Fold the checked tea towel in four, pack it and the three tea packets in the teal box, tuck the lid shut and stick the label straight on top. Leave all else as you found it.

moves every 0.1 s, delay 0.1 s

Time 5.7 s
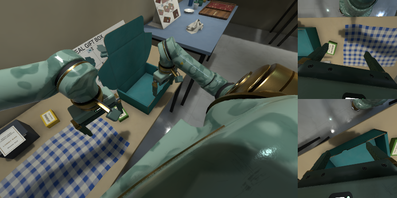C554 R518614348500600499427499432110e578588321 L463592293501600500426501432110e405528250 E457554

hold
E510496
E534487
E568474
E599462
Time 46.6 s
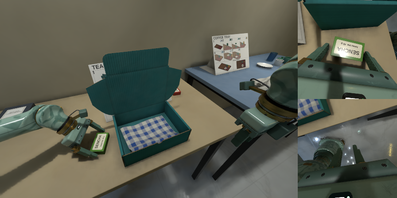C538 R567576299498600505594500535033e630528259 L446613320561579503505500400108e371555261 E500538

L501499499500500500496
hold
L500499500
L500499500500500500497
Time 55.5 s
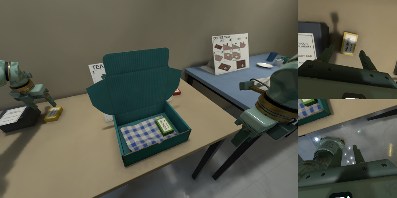C538 R567576299498600505594500535033e630528259 L366598362496598520598500521078e383542280 E500538

hold
hold
L501500500
hold
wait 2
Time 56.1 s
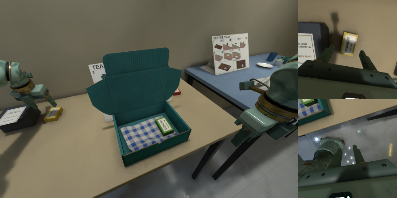C538 R567576299498600505594500535033e630528258 L366598362496598520598500521078e383542280 E500538

L502518504500499500500
L504535507
L503536507500499501500
L500525504
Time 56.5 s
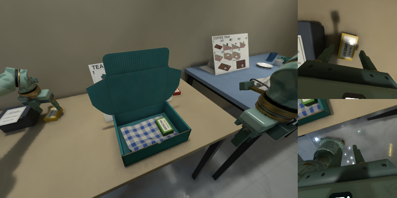C538 R567576299498600505594500535033e630528258 L367609364495598520598500522078e387548283 E500538

L499514501
L500508500
L500504500
hold
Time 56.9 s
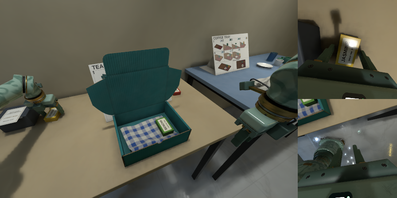C538 R567576299498600505594500535033e630528258 L367614365495598520598500522078e389550284 E500538

hold
L500499499500500500497
L500499499500500500496
hold
L500499500500500500497
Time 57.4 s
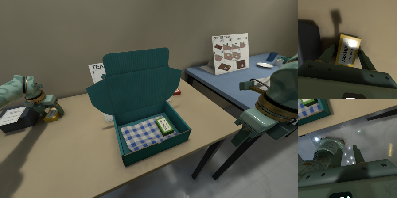C538 R567576299498600505594500535033e630528258 L367614365495598520598500522074e388550284 E500538

hold
L500499500500500500497
hold
L500499499500500500497
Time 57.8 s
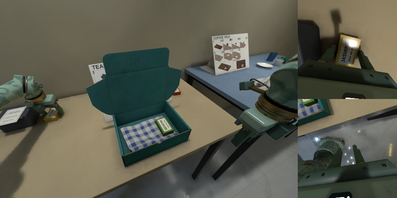C538 R567576299498600505594500535033e630528258 L367614365495598520598500522068e389550285 E500538

hold
L500500499500500500497
L500500500
L500499500500500500497
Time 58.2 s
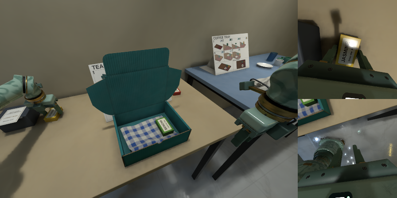C538 R567576299498600505594500535033e630528259 L367614365495598520598500522062e389550285 E500538

hold
L500499499500500500497
hold
L500500500500500500497
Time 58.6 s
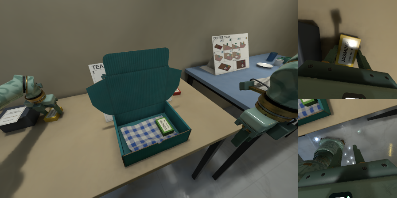C538 R567576299498600505594500535033e630528259 L367614365495598520598500522056e389550285 E500538

hold
hold
hold
hold
L502484497
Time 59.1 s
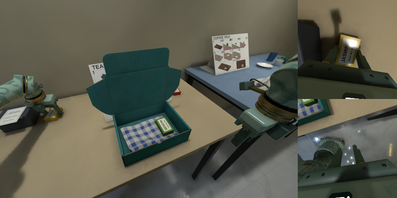C538 R567576299498600505594500535033e630528259 L367614365495598520598500522054e389550285 E500538

L507470494
L517468486
L528476477500499499500
L536483470500498499500e474487471
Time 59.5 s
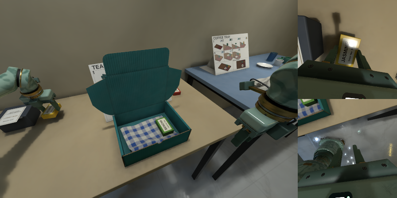C538 R567576299498600505594500535033e630528259 L374602360495598520597500522054e379544276 E500538

L542486467500498499500
L544487465500498499500
L544487465499498499500
L544487465
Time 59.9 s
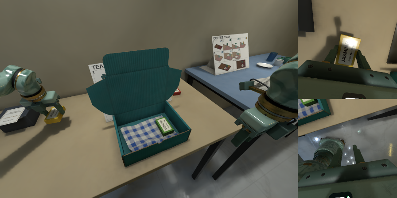C538 R567576299498600505594500535033e630528259 L392596345494598521597500525054e372541265 E500538

L544487466499498499500
L544487466
L545486465500499500500
L544487465499498500500
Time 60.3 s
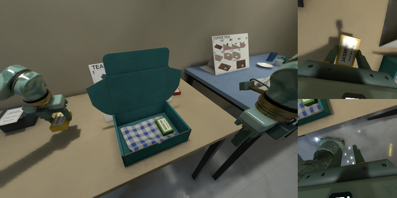C538 R567576299498600505594500535033e630528259 L411591330494598521596500527054e370539262 E500538

L544487467499498499500
L545488472499498499500
L547490477
L549493486499498500500e522492532
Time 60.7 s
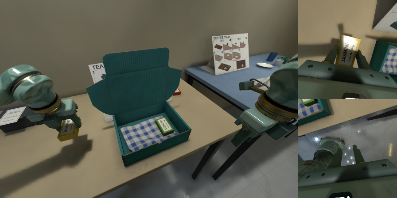C538 R567576299498600505594500535033e630528259 L430586318493598520595500530054e373537267 E500538

L551496494e528492537
L553498503500498499500
L553500509500497499500
L553502513500497500500
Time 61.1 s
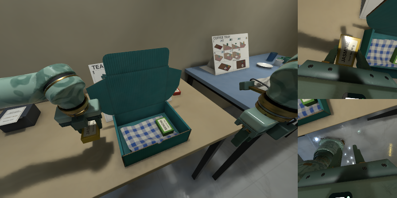C538 R567576299498600505594500535033e630528259 L452585318493598520594500534054e388535284 E500538

L554502516500498500500
L554502516500498499500
L552504515501498499500
L542515512501498500500
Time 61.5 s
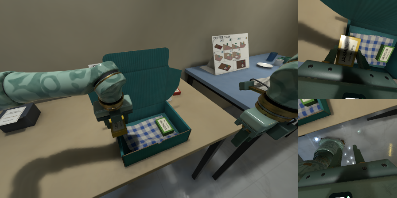C538 R567576299498600505594500535033e630528259 L475587325492598519593500537054e409535298 E500538

L529527508
L515540505
L504547502
L500538500
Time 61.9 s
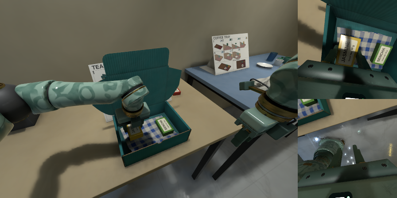C538 R567576299498600505594500535033e630528259 L483603327491598519592501538054e418545301 E500538

L499523500
L499513499
L499509499500500499510
hold
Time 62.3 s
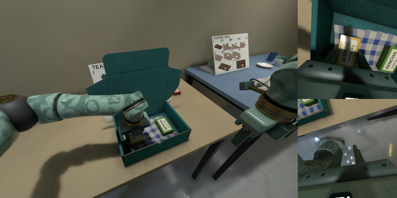C538 R567576299498600505594500535033e630528259 L483610327492598519592500538059e417550300 E500538

hold
L500499500
hold
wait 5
R511506516503495502510 L500478499
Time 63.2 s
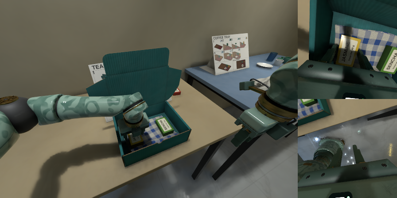C538 R567576299498600505594500535033e630528259 L483610328492598519592500538064e417550300 E500538

R522512532505489504521 L499457499
R528514538506487504500 L497451497
R528514539506487504510 L491456494499502501493
R527514539506487504500 L477468487498509500500
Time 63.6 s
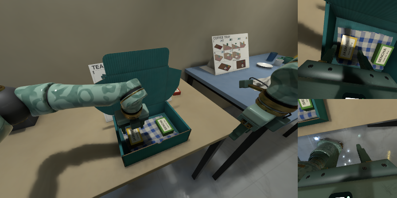C538 R576581312491599510587503548065e632533255 L482594327492598519593500538063e415538300 E500538

R527514539507487505511 L465478480496516500494
R527514538507487505500 L457485476495519500500
R527514538507487504511e498502506 L455487474495519500494
R527514538507487504500 L454489473495519500500
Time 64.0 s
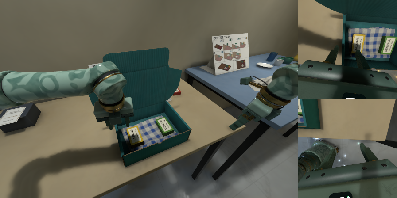C538 R587588328481597516576504565086e632535256 L467585318497599516599501516045e396533290 E500538

R527513539507487504511 L453489472495520500494
R527513538506487504500 L453488473495520500500
R527513538506487505510 L453488473495519500494
R527514539507487505500 L452489473495519500500
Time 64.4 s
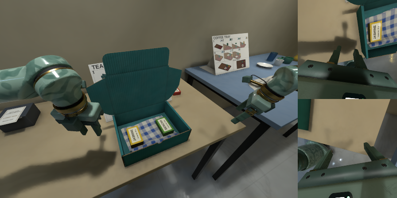C538 R599594345471594519562503579108e628537265 L447579307501599511599501486033e377531272 E500538

R525513536507488504500 L455490474495518500500
R515508522 L473493483497511501500
R506503508502498500500
L499500499499501501500
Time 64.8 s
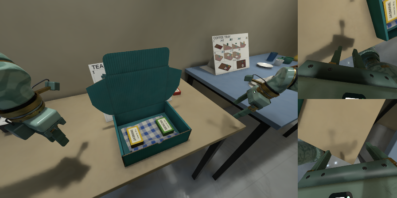C538 R607598357464591521550500586107e623540273 L432576298502600506594500466033e369531259 E500538

hold
hold
hold
hold
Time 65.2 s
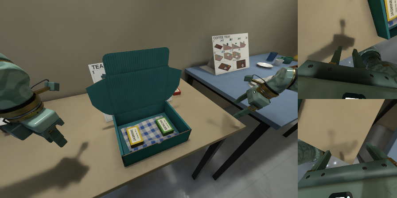C538 R607598357464591521550500586107e623540273 L432576298501600505594500466033e369531260 E500538

R501499500
hold
hold
hold
B500498502
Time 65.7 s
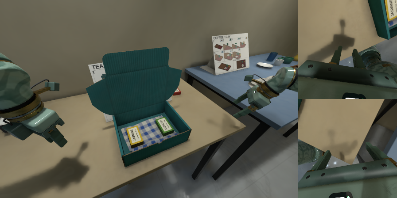C538 R608598357464591521550500586107e622540273 L432576298501600505594500466033e369531260 E500538

B500492510
B501483521
B502474532
B503465542
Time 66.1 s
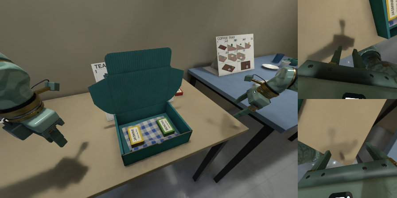C538 R608598357464591521550500586107e623540273 L432576298502600505594500466033e370531260 E500538

R501500500 B503457551
B504451559
L501499499 B505447565
B506442571
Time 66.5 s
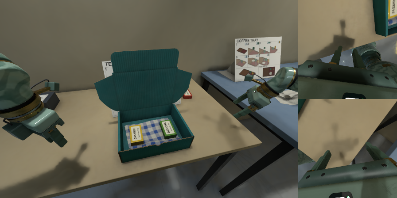C538 R608598357464591521550500586107e622540274 L432576298501600505594500466033e369531260 E500538

B506439574
B506438576
B507438576
B507439574
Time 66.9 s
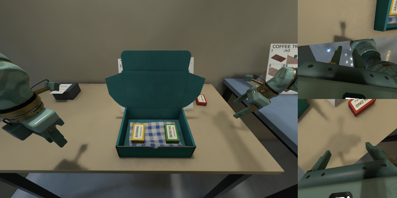C538 R608598357464591521550500586107e622540274 L432576298501600505594500466033e369531260 E500538

B506441571
B505446566
B504451560
B504457552
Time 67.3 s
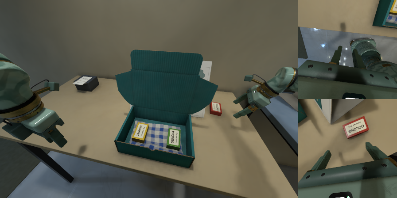C538 R607598357464591521550500586107e622540273 L432576298501600505594500466033e369531260 E500538

B503464543
B502472534
B501480524
B500490513
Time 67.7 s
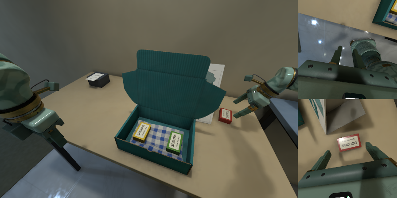C538 R607598357464591521550500586107e622540273 L432576298501600505594500466033e369531260 E500538

hold
hold
hold
hold
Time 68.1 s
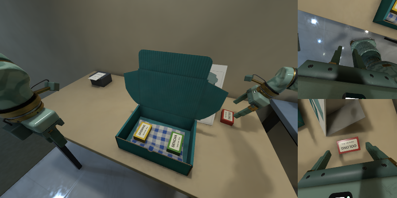C538 R608598357464591521550500586107e622540273 L432576298501600505594500466033e369531260 E500538

hold
hold
hold
R498518502
R495536505500499500500
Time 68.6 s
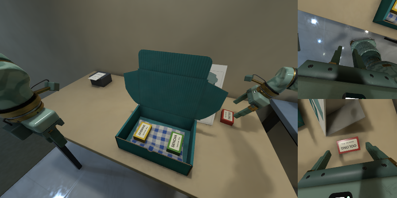C538 R607601358464591521550500586107e622541274 L432576298501600505594500466033e369531260 E500538

R494536505
R496525503
R497514501
R499508500
